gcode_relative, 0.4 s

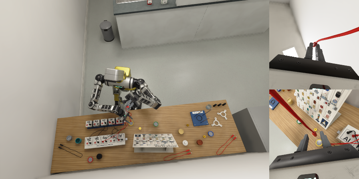R 429 171 1033, 23 60 -76, 90 -42 -6, 40. L 448 210 1572, 69 -11 72, 58 67 -46, 10. Base. Camera 725 342 2467, -40 -11 -91, -16 99 -5

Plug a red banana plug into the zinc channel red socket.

T1 G91 G1 X3.6 Y7.0 Z-0.7
T2 G91 G1 X0.0 Y0.0 Z0.0 A0.0 B0.0 C0.0 S0.1
